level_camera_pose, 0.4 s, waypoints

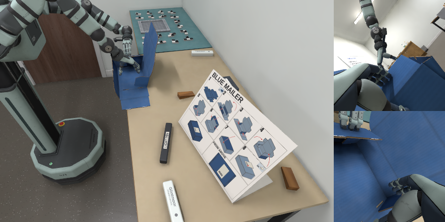R -204 632 925, -5 100 -3, 89 6 45, 81, tips 12 -8 104, 18 87 105, 3 86 105, -10 87 102. L -245 647 1124, 10 77 -63, -11 64 76, 65, tips 13 0 105, 18 -79 105, 3 -78 105, -10 -79 102. Base. Camera 1511, 1 71 70, 100 -1 0
R449658481495600497589506545081t500500500i500500500m500500500r500500500 L439662531510577437489564576065t500500500i500500500m500500500r500500500 B500500500

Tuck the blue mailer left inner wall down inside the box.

R447659477494600498599507516081 L439662531509578438489563577064t500501500m500504500
